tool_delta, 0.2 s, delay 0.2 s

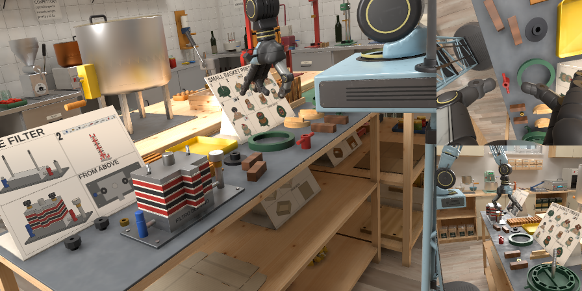R 149 257 1276, 3 100 -3, -57 4 82, 48, tips 0 -38 164, 30 125 157, 0 33 159, -30 123 159. Base. Camera 472, -4 30 95, 99 13 0

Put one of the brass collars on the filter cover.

R396526503499500587501t500501496i500500500m500502501r500501499 B500500500
